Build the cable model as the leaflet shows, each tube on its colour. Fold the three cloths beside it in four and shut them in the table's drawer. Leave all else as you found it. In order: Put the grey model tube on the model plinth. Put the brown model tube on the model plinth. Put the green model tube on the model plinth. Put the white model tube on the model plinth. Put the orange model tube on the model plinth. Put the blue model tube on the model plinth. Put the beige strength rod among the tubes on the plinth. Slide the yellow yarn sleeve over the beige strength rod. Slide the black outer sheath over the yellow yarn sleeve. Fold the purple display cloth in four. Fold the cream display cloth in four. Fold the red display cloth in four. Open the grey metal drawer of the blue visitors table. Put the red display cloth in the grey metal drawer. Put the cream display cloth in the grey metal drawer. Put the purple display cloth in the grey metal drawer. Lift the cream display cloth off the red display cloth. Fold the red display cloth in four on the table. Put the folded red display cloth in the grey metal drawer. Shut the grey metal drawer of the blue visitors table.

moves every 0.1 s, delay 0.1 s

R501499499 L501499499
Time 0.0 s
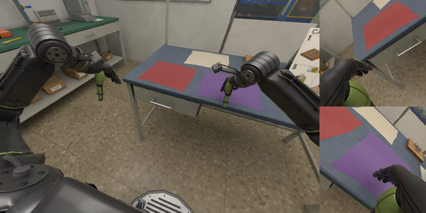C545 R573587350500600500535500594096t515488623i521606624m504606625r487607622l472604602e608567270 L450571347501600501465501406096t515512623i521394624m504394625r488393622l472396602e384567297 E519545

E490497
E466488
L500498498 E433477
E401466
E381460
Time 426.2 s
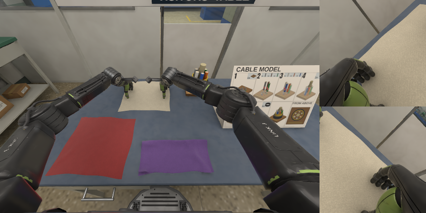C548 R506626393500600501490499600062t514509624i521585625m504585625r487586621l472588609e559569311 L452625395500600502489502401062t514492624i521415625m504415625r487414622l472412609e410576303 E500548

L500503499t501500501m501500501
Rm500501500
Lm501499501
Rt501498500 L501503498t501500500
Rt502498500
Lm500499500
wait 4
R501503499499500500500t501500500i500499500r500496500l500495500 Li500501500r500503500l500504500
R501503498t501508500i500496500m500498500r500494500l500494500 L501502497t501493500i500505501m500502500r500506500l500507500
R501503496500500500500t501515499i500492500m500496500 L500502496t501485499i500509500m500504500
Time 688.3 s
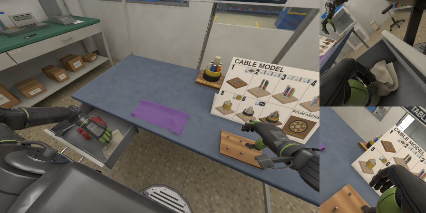C548 R585604303503594534510466594043t515518624i521576625m504576625r488576622l472578609e630559205 L425654322528595486415531543000t516455621i521440625m504440624r487444621l473442609e380563292 E522548

L490505505
L490505505500500499500
L489504505
L488503506
L488502506
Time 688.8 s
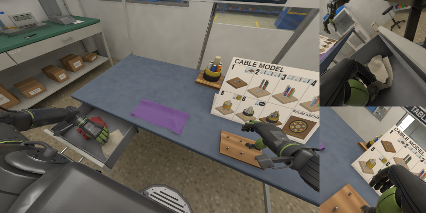C548 R585604303503594534510466594043t515518624i521576625m504576625r488576622l472578609e630559205 L419657325530594486416533543000t516455621i521440625m504440624r487444621l473442609e382568293 E522548

L489501506
L489501506499500500500
L488501506
L488500505
L490500504
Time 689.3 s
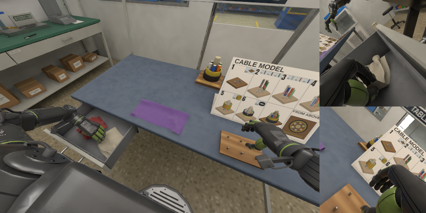C548 R585604303503594534510466594043t515518624i521576625m504576625r488576622l472578609e630559205 L412658329530594485416534543000t516455621i521440625m504440624r487444621l473442609e384573295 E522548

L492500504500500499500
L493500504
L494500503
L496499502
L498499501
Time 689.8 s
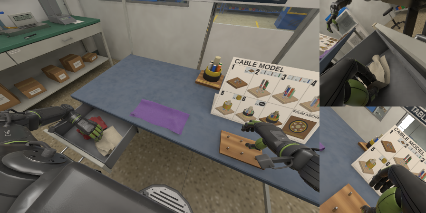C548 R585604303503594534510466594043t515518624i521576625m504576625r488576622l472578609e630559205 L408658331531594485416534543000t516455621i521440625m504440624r487444621l473442609e386576296 E522548

hold
hold
L500499500
hold
hold
Lt501488495
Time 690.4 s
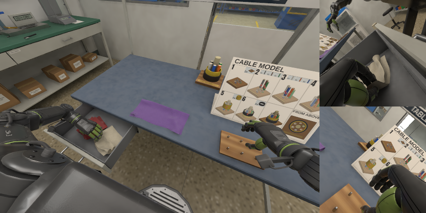C548 R585604303503594534510466594043t515518624i521576625m504576625r488576622l472578609e630559205 L408658331531594485416534543000t516455621i521440625m504440624r487444621l473442609e386576296 E522548

Lt500494497i499508497m500502499r500498500l499498500
Lt499507501i500501499m500498500r500494500l499494500
Lt499515503i500496500m500495501r500492500l500493500
Lt499516503i500494501m500495501r500493500l500493500
Li500494501
Lt500505501
Ll500499500
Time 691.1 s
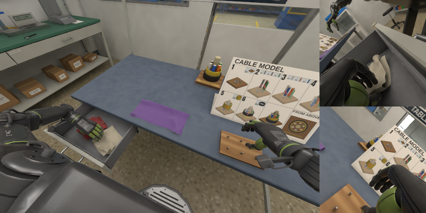C548 R585604303503594534510466594043t515518624i521576625m504576625r488576622l472578609e630559205 L408658331531594485416534543021t515471624i521435625m504435625r487435621l472434609e386576296 E522548

hold
hold
L500496499501500502500t500501500i500499500m500498500r500498500l500498500
L500491499501500503500t500504500i500496500m500495500r500495500l500495500
L500486500501500504500
L500483501502500504500t500505500i500495500m500495500r500495500l500495500
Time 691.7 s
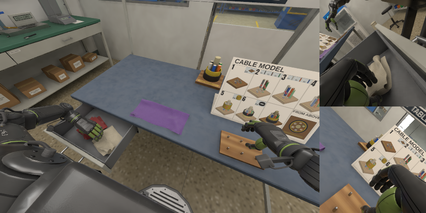C548 R585604303503594534510466594043t515518624i521576625m504576625r488576622l472578609e630559205 L408655331527595486415531543028t515475625i521432625m504431625r487431621l472429609e384572295 E522548

L501478501503500505500t500504500i500496500l500496500
L503474500503500506500t500505500i500495500m500496500r500495500l500495500
L505470501503500506500m500496500
L507467502503500505500t500504500i500496500m500496500r500496500l500496500
L512467502502500504500
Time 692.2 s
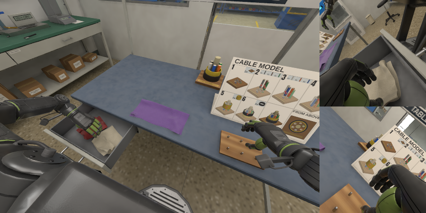C548 R585604303503594534510466594043t515518624i521576625m504576625r488576622l472578609e630559205 L409644332518598491413520544039t515480625i521426625m504426625r487425622l472423609e380560292 E522548

L517469502501500504500t500503500i500497500m500497500r500497500l500497500
L522472503501500503500m500498500
L524474503501500502500t500503500i500498500m500498500r500498500l500498500
L525475502501500502500
L525476503501500502500t500503500i500498500m500498500r500498500l500498500
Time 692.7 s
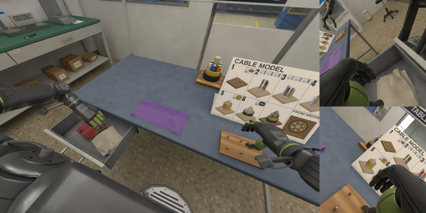C548 R585604303503594534510466594043t515518624i521576625m504576625r488576622l472578609e630559205 L420627333511599494412513545047t514484625i521422625m504422625r487422621l473420609e377549287 E522548

L525476503501500502500
L526476503501500501500t501502500i500498500m500498500r500498500l500498500
L527478503501500501500
L529481505501500501500t500502500i500498500m500498500r500498500l500498500
L531486507501499501500t500501500
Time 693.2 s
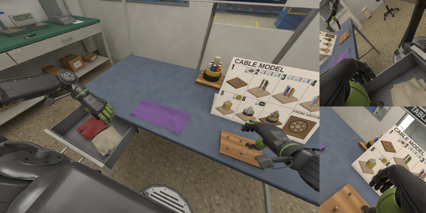C548 R585604303503594534510466594043t515518624i521576625m504576625r488576622l472578609e630559205 L434615335508600496411509545052t515487625i521420625m504420625r487419621l473417609e378550288 E522548

L532490508501499501500t500502500i500498500r500498500
L533493508t500501500m500499500
L533494509500500501500t500502500m500499500l500499500
L533495509t500501500i500499500
L533495509t500501500i500499500m500499500r500499500l500499500e514520519
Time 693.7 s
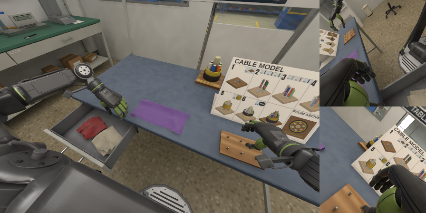C548 R585604303503594534510466594043t515518624i521576625m504576625r488576622l472578609e630559205 L449612339506600496411507545055t515488625i521418625m504418625r487418621l472415609e381559295 E522548

L533495509501499501500m500499500l500499500e516517520
L533495509t500501500i500498500m500498500r500498500l500499500e518516521
L533495508i500499500
L533495509t500502500i500498500l500499500
L532495509501500501500i500499500m500499500
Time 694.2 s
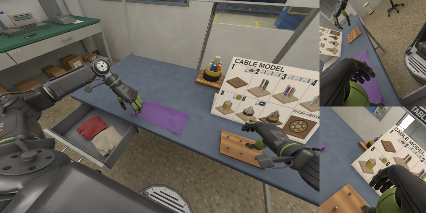C548 R585604303503594534510466594043t515518624i521576625m504576625r488576622l472578609e630559205 L468609345505600497410506544059t515490625i521416625m504416625r487416621l472414609e393571308 E522548

L532495509t500502500m500499500r501498500l500499500
L533495509i500499500l500499500
L533495509501499500500m500498500l500499500
L533497509501499501500t500501500i500499500r500499500
L531499510t500501500i500499500l500499500
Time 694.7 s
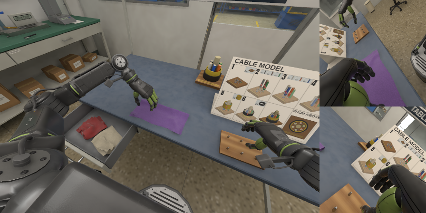C548 R585604303503594534510466594043t515518624i521576625m504576625r488576622l472578609e630558204 L486607350503600498410503543062t515491625i521415625m504414625r488414621l472412609e407576319 E522548

L528501509501500501500
L524502509t500501500i500499500
L520502507
L516502506501500500500
L511501505
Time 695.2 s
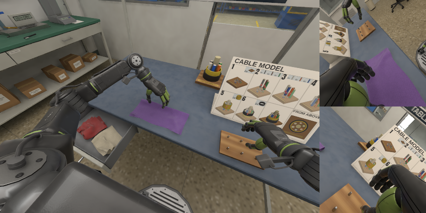C548 R585604303503594534510466594043t515518624i521576625m504576625r488576622l472578609e629558204 L498608354501600499410502543064t515492625i521414625m504414625r488414621l472411609e419578324 E522548

L508501503
hold
hold
hold
hold
hold
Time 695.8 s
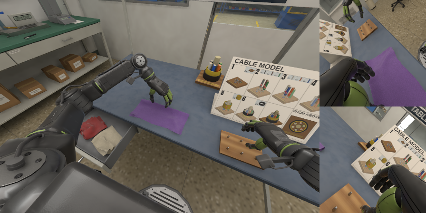C548 R585604303503594534510466594043t515518624i521576625m504576625r488576622l472578609e629558204 L500609355502600499410502543064t515492625i521414625m504414625r488414621l472411609e422578325 E522548

L499499499
hold
L499499499
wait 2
L500501500
L502504501
L504508501
L504510501
L505513502
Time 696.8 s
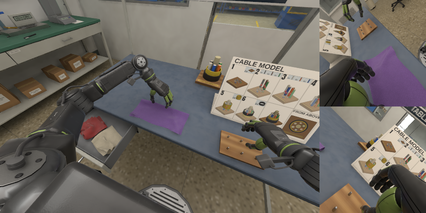C548 R585604303503594534510466594043t515518624i521576625m504576625r488576622l472578609e630558204 L501611356502600499410502543064t515492625i521414625m504414625r488414621l472411609e422579325 E522548

L505515502500501501500
L504515501
L502513501e503502500
L501512500
L500509500
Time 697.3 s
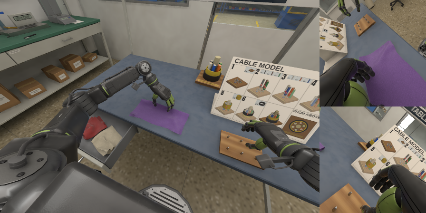C548 R585604303503594534510466594043t515518624i521576625m504576625r488576622l472578609e629558204 L504620357501600499410501544064t515492625i521414625m504414625r488414621l472411609e425582325 E522548

L500507499
L499504500
hold
hold
hold
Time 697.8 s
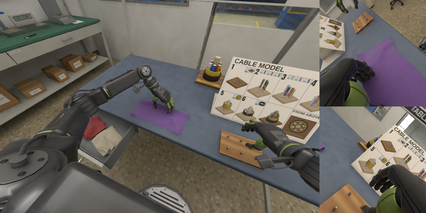C548 R585604303503594534510466594043t515518624i521576625m504576625r488576622l472578609e629559204 L504623357501600499410501544064t515492625i521414625m504414625r488414621l472411609e425583325 E522548

L500500499
L500501499
hold
L499501499
hold
L499501499
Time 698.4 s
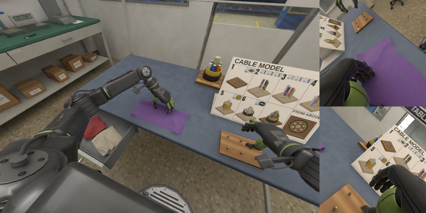C548 R585604303503594534510466594043t515518624i521576625m504576625r488576622l472578609e629559204 L504624357501600499410501544064t515492625i521414625m504414625r488414621l472411609e425583325 E522548

hold
L499501500
hold
L500500499
L500500499
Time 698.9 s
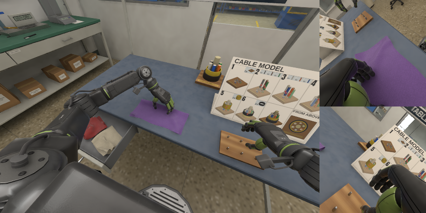C548 R585604303503594534510466594043t515518624i521576625m504576625r488576622l472578609e629559204 L504624357501600499410501544064t515492625i521414625m504414625r488414621l472411609e426584325 E522548

L500501499
L499501499
L499501499
L499499500m500499500
hold
hold
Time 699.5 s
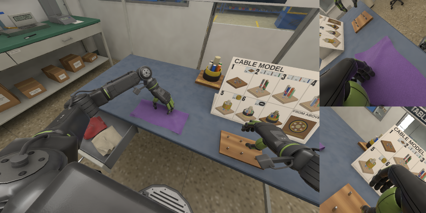C548 R585604303503594534510466594043t515518624i521576625m504576625r488576622l472578609e629559204 L504625357501600499410501544064t515493625i521414625m504414625r488414621l472411609e426584325 E522548

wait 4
L499500499
L499501499
L499502499
L499503499i500501500r500504500l500504500
Lt501493500i500504500m500502500r500506500l500506500
L498502500500500500500t501485499i500508500m500504500
L497502500t502476497i499512499m500507499l500503500
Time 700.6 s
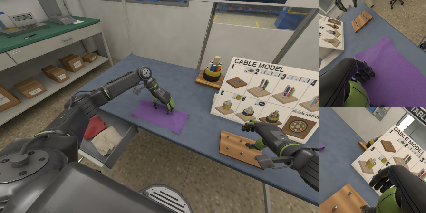C548 R585604303503594534510466594043t515518624i521576625m504576625r488576622l472578609e629559205 L504625357501600499410501544061t515491625i521416625m504414625r488418621l472416610e426584325 E522548

L497502500t502477497i499512499m500508500r500504500l500504500
L497502500t501483497i500512499m500509500r500507500l500507500
Lt500494499i500508499r500508500l500507500
L497502500500500500500t499504501i500502500m500503500r500504500l500503500
L497502500t499512503i500496501m500499501r500499500l500499500
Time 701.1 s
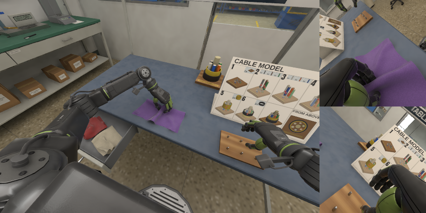C548 R585604303503594534510466594043t515518624i521576625m504576625r488576622l472578609e629559205 L503625357502600499410502544024t516467622i521431624m504426624r488427622l472424609e425584324 E522548

L497502500500500500500t499515502i500493501m500498501r500497500l500497500
L497502500t499510502i500495501m500500501r500499500l500499500
L496502501500500500500t499509501
Lt500503501r500504500l500504500
L497503500t501494500i500503500r500505500l500505500
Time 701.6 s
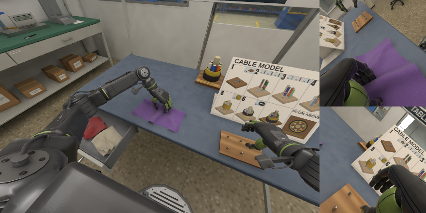C548 R585604303503594534510466594043t515518624i521576625m504576625r488576622l472578609e629559205 L502625358502600499410502544038t515479624i521425625m504425625r488426622l473423609e424584324 E522548

L497503500t501486497i500508499m500503499
L496503500t502478495i500512498m500505499r500503500l500503500
L497502500t502480495i500511498m500506499r500503500l500503500
Li500508498m500505499r500503500l500504500
Lt500498500i500504500m500504500r500505500l500505500
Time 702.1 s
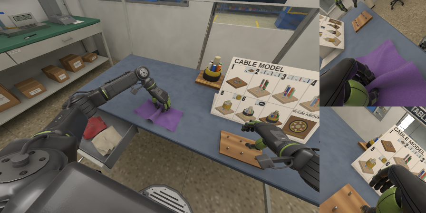C548 R585604303503594534510466594043t515518624i521576625m504576625r488576622l472578609e629559205 L502625358502600499410502544007t517456619i521437623m504432624r488432621l473430609e424584324 E522548

Lt499505503i500500501r500505500l500505500
Lt499508503i500499501m500501501
L499501499500500500500t499508503i500498501m500500501r500503500l500503500
Lt499506502m500500501r500503500l500503500
Lt499505502
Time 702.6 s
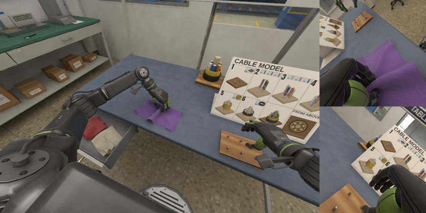C548 R585604303503594534510466594043t515518624i521576625m504576625r488576622l472578609e629559205 L502625358502600499410503544013t515464623i521438624m504434624r488438622l473436610e424584324 E522548

Li500498501
hold
Lr500501500l500501500
L498502500t500503501
Lt500504501r500499500l500499500
L497501500t500505501m500501501r500498500l500497500
L496501500499500499500t500505501m500502501r500497500l500496500
L496501501t500502501i500502501m500504501r499500500l500499500
Lt501494498i500503499m500501499r500503500l500503500
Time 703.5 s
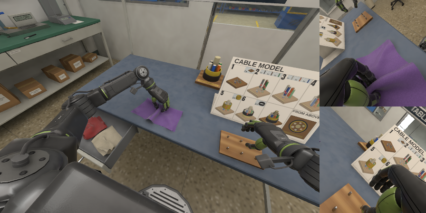C548 R585604303503594534510466594043t515518624i521576625m504576625r488576622l472578609e629559205 L501625359503600498410504544017t515467624i521436625m504435626r488437622l473434610e424584324 E522548

L497502500500500500500t501485496i500508498m500503499l500504500
L496502500500500499500t502478492i500511496m500505498r500504500l500504500
hold
L497500501l500502500
L497501501499500499500i500508498m500503499
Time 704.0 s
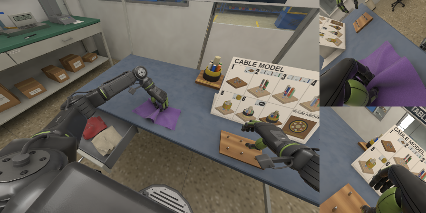C548 R585604303503594534510466594043t515518624i521576625m504576625r488576622l472578609e629559204 L500625359505600498410505544001t516456621i521441624m504439624r487441622l473439610e423584323 E522548

L497501500r500501500
L497501500i499509497m500503499l500501500
Lt501487495m500504499r500502500
Ll500501500
hold
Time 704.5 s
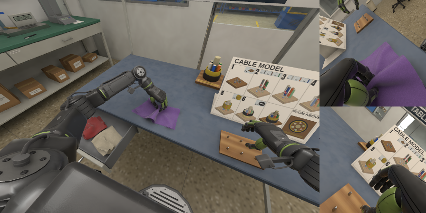C548 R585604303503594534510466594043t515518624i521576625m504576625r488576622l472578609e630559205 L499625359506600497410506544000t516455621i520441624m504440624r487443622l473441610e423584323 E522548

Li500510497l500501500
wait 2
L499499499t501486494m500505498r500501500l500501500
hold
Li499511496
L500497499r500501500
L500494499
L500492500
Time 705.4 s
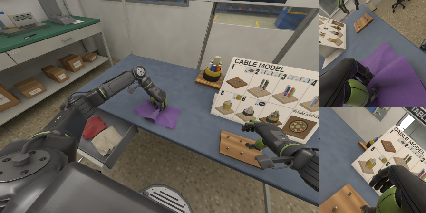C548 R585604303503594534510466594043t515518624i521576625m504576625r488576622l472578609e630559204 L499624359505600497410506544000t516455622i520441625m504440624r487444622l473442609e423584323 E522548

L499490500
L499489499
L500487499
L500485499
L500485500
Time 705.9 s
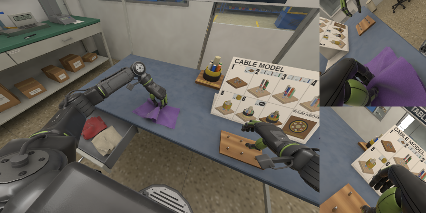C548 R585604303503594534510466594043t515518624i521576625m504576625r488576622l472578609e630559204 L499618359505600497410506544000t516455622i520441625m504440624r487444622l473442609e422582324 E522548

L500486500
L500487499
L499489499
L499493499
hold
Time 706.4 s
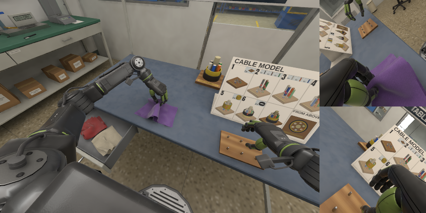C548 R585604303503594534510466594043t515518624i521576625m504576625r488576622l472578609e629559204 L499613359505600497410506544000t516455622i520441625m504440624r487444622l473442609e422580325 E522548

hold
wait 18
L499497499
L499495499
L499492499
L499489498500500499500
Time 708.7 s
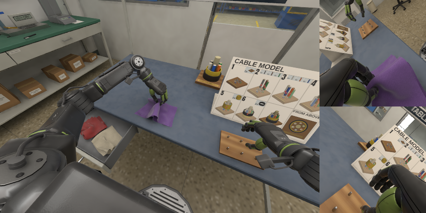C548 R585604303503594534510466594043t515518624i521576625m504576625r488576622l472578609e630559204 L499612359505600497410506544000t516455622i520441625m504440624r487444622l473442609e422579325 E522548

L499487497
L498485496
L498484496
L499484497
L499485497
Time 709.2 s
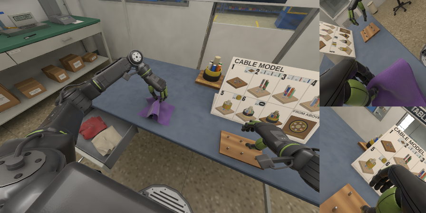C548 R585604303503594534510466594043t515518624i521576625m504576625r488576622l472578609e630559204 L498605358506600497410507544000t516455622i520441625m504440624r487444622l473442609e421577326 E522548

L499485497
L498484496500500499500
L498484496
L498485496
L499485497
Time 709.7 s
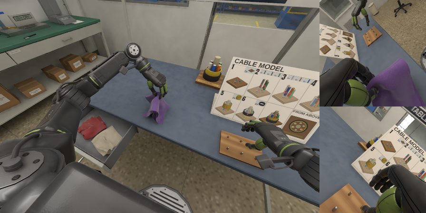C548 R585604303503594534510466594043t515518624i521576625m504576625r488576622l472578609e630559204 L498597356507600497410507544000t516455622i520441625m504440624r487444622l473442609e420574326 E522548

L499484497
L499484497e499491502
L498484497
L498484497
L499485497
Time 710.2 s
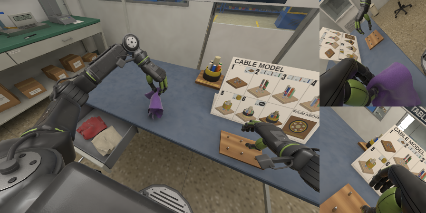C548 R585604303503594534510466594043t515518624i521576625m504576625r488576622l472578609e630559204 L497589355507600497410507544000t516455622i520441625m504440624r487444622l473442609e420571327 E522548

L499484497
L499484497
L499484498
L499486498
L499488498
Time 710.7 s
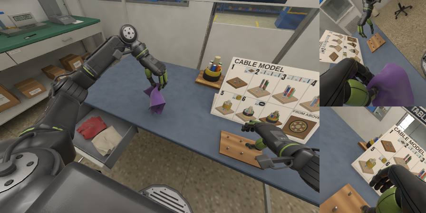C548 R585604303503594534510466594043t515518624i521576625m504576625r488576622l472578609e630559204 L497581354507600497410507544000t516455622i520441625m504440624r487444622l473442609e421568328 E522548

L499489498
L499491499
L500493499
L500495499
hold
